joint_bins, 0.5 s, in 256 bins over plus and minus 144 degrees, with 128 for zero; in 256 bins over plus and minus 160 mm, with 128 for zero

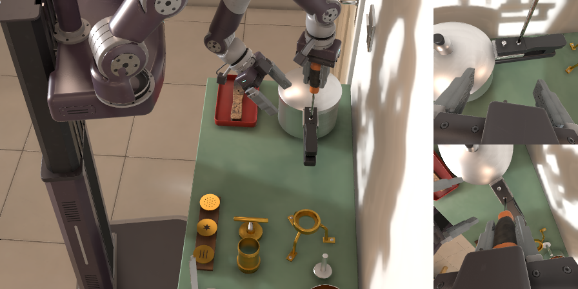R joints -15 39 27 73 -1 41 -46, 511 -74 292, 0 -1 -100, 87 -49 1, 30. L joints -29 69 11 119 1 -66 0, 434 -12 176, 65 -35 -67, -47 -88 -1, 93. Torso joints 969. Base. Camera 185 -1315 1534, 4 65 -76, 100 -9 -2

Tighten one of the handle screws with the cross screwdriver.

128 128 128 128 128 128 184 56 128 128 128 128 128 128 128 252 128 128 128 128
